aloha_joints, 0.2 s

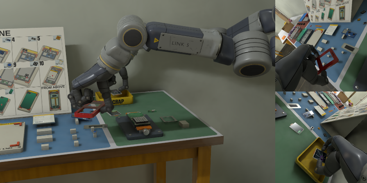R joints 48 68 -65 57 72 -63 -23, 649 -342 31, 0 0 -100, 92 38 0, 18, tips 17 24 107, 17 68 108, 6 45 63, -10 42 56, -22 42 51. L joints -28 76 52 37 -36 -66 -25, 725 24 82, 0 0 -100, -93 37 0, 28, tips 17 -18 109, 16 -77 110, 6 -45 63, -10 -43 55, -22 -42 50. Torso joints 489. Camera 704 916 375, -10 -96 -26, -99 11 -1
[-0.485, 1.331, 0.904, 0.647, -0.623, -1.144, -0.435, 0.29, 0.017, -0.018, 0.109, 0.016, -0.077, 0.110, 0.006, -0.045, 0.063, -0.010, -0.043, 0.055, -0.022, -0.042, 0.050, 0.839, 1.194, -1.138, 0.997, 1.258, -1.092, -0.397, 0.19, 0.017, 0.024, 0.107, 0.017, 0.068, 0.108, 0.006, 0.045, 0.063, -0.010, 0.042, 0.056, -0.022, 0.042, 0.051, 0.489]

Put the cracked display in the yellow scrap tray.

[-0.486, 1.331, 0.904, 0.648, -0.623, -1.145, -0.435, 0.14, 0.018, -0.027, 0.107, 0.018, -0.067, 0.107, 0.006, -0.044, 0.063, -0.010, -0.043, 0.056, -0.022, -0.042, 0.050, 0.829, 1.165, -1.140, 0.972, 1.247, -1.062, -0.421, 0.03, 0.017, 0.030, 0.105, 0.018, 0.061, 0.106, 0.006, 0.044, 0.064, -0.010, 0.041, 0.057, -0.021, 0.041, 0.051, 0.489]
